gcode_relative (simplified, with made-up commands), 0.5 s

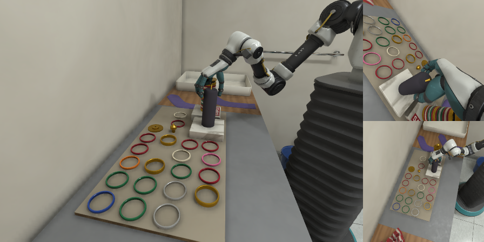R 484 -368 195, 0 -1 -100, 93 -36 1, 66, tips 15 5 125, 24 86 126, 6 87 125, -10 40 62, -22 39 56. Base. Camera 982 185 438, -49 -75 -45, -84 54 2

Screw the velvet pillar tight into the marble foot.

G91 G1 X-1.3 Y2.2 Z-0.3 A0.2 B0.6 C52.6 S62.7
M100 (thumb) -0.1 3.7 0.0
M100 (index) 0.0 -2.2 0.0
M100 (middle) 0.0 -2.4 -0.1
M100 (ring) 0.1 -0.1 4.2
M100 (little) 0.3 -0.1 2.8
